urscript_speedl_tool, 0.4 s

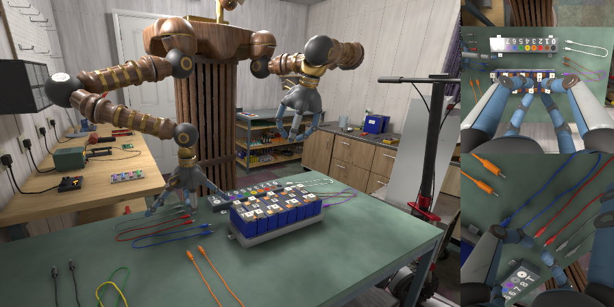R -144 467 712, 0 100 0, -38 0 93, 23, tips 0 -21 162, 146 0 158, 0 21 163, -146 0 158. L 225 200 783, -12 96 24, 32 -19 93, 30, tips 0 25 179, 25 0 179, 0 -25 179, -25 0 179. Base. Camera 529, 0 33 94, 100 -1 0

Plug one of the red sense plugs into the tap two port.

speedl(in_tool([-0.004, -0.005, 0.108, -0.01, 0.00, -0.09]), a=5) # right
rq_move(225) # right
set_thumb([0.000, 0.000, 0.000]) # right
set_index([0.000, 0.000, 0.000]) # right
set_middle([0.000, 0.000, 0.000]) # right
set_ring([0.000, 0.000, 0.000]) # right
speedl(in_tool([-0.096, 0.096, 0.164, 0.37, -0.37, 0.00]), a=5) # left
rq_move(216) # left
set_thumb([0.000, 0.000, 0.000]) # left
set_index([0.000, 0.000, 0.000]) # left
set_middle([0.000, 0.000, 0.000]) # left
set_ring([0.000, 0.000, 0.000]) # left
set_base([0.000, 0.000, 0.000])
